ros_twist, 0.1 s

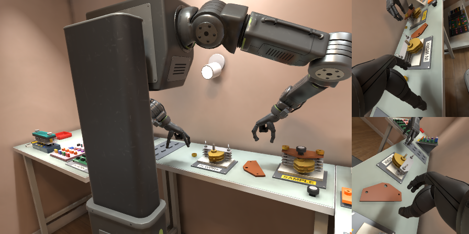R 412 -304 127, 0 0 -100, 19 98 0, 47, tips 13 10 105, 20 69 105, 6 69 105, -8 33 56, -18 33 50. L 324 60 92, 0 0 -100, -53 85 0, 81, tips 12 10 103, 20 -87 105, 5 -89 106, -8 -34 55, -18 -33 50. Base. Camera -497 -403 425, 85 48 -20, 47 -88 -8

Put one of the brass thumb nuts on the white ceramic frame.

right_twist: {linear: {x: 0.129, y: -0.174, z: -0.014}, angular: {x: -0.01, y: 0.00, z: -1.27}}
right_gripper: {position: 0.040}
right_thumb: {thumb_x: 0.000, thumb_y: 0.009, thumb_z: 0.000}
right_index: {index_x: 0.000, index_y: -0.012, index_z: 0.001}
right_middle: {middle_x: 0.000, middle_y: 0.000, middle_z: 0.000}
right_ring: {ring_x: 0.000, ring_y: 0.000, ring_z: 0.000}
right_little: {little_x: 0.000, little_y: 0.000, little_z: 0.000}
left_twist: {linear: {x: 0.000, y: 0.000, z: 0.000}, angular: {x: 0.00, y: 0.00, z: 0.00}}
left_gripper: {position: 0.081}
left_thumb: {thumb_x: 0.000, thumb_y: 0.000, thumb_z: 0.000}
left_index: {index_x: 0.000, index_y: 0.000, index_z: 0.000}
left_middle: {middle_x: 0.000, middle_y: 0.000, middle_z: 0.000}
left_ring: {ring_x: 0.000, ring_y: 0.000, ring_z: 0.000}
left_little: {little_x: 0.000, little_y: 0.000, little_z: 0.000}
cmd_vel: {linear: {x: 0.000, y: 0.000}, angular: {z: 0.00}}
